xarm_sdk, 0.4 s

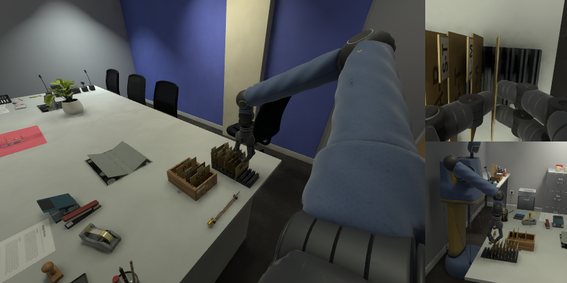R 574 -766 888, -4 -1 -100, -100 -9 4, 0, tips 0 -12 176, 15 9 178, -15 8 178. Base. Head -44 31. Camera 119 -72 1490, 61 -60 -52, -70 -72 0
arm.set_servo_cartesian([574.4, -766.5, 887.7, 177.7, -0.4, -84.9])
arm.set_gripper_position(0)
arm.move_thumb(0.0, -11.5, 175.9)
arm.move_index(15.2, 8.7, 177.5)
arm.move_middle(-15.2, 8.4, 177.8)
base.move(0.0, 0.0, 0.0)
head.move(-44.3, 30.7)

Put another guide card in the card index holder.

arm.set_servo_cartesian([573.6, -766.4, 937.1, 177.7, -0.4, -84.9])
arm.move_thumb(0.0, 15.5, 159.9)
arm.move_index(15.2, -13.3, 166.5)
arm.move_middle(-15.2, -13.6, 166.8)
head.move(-44.2, 30.7)
